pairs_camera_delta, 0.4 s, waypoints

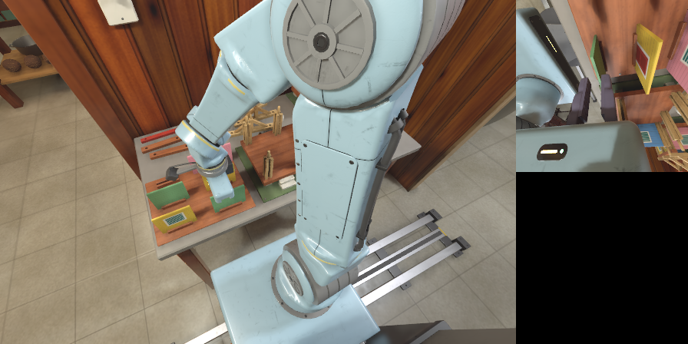R -102 38 587, 0 58 81, -41 -74 53, 17. Base. Camera 611, 0 -58 -81

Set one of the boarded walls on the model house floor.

position x=+0 y=+4 z=+7 rotation rx=-0.1 ry=+0.0 rz=+0.3 | base forward=+0 left=+0 turn_left=+0.0
